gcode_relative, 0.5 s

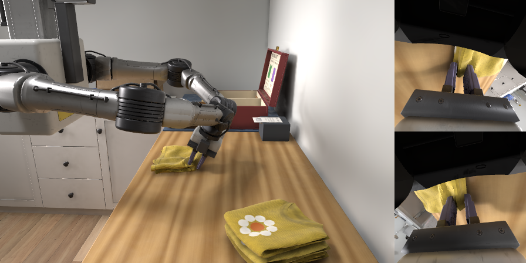R 500 -51 27, -42 5 -91, 90 -11 -42, 20. L 513 53 27, -42 5 -90, -90 11 43, 18. Base. Camera 575 -971 427, -7 95 -31, 100 7 -1

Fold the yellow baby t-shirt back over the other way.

T1 G91 G1 X4.9 Y-0.4 Z2.0
T2 G91 G1 X4.1 Y-0.7 Z2.1 A-0.1 B-0.4 C0.0 S20.4
